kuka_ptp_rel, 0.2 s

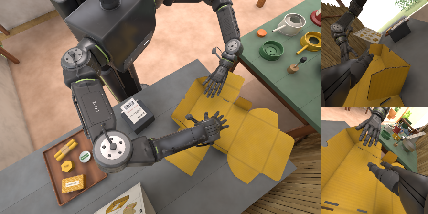R joints 93 36 -111 92 107 -45 -24, 517 -81 90, -10 -12 -99, 30 94 -14, 40, tips 58 73 73, 29 123 78, 5 130 85, -18 122 81, -42 103 70. L joints 61 59 -85 103 124 -43 -68, 437 131 58, -4 -30 -95, -9 95 -29, 25, tips 47 -87 63, 23 -120 81, 3 -128 86, -15 -122 82, -34 -103 72. Torso joints 708. Base. Camera 489 -330 800, -25 29 -92, 83 55 -6

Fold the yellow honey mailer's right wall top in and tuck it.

R: PTP_REL {A1 0.30, A2 2.68, A3 0.75, A4 0.95, A5 0.59, A6 1.69, A7 5.16}
R: GRIP(40.3)
L: PTP_REL {A1 6.79, A2 -4.22, A3 -5.55, A4 1.21, A5 -13.47, A6 -0.28, A7 15.19}
L: GRIP(25.1)
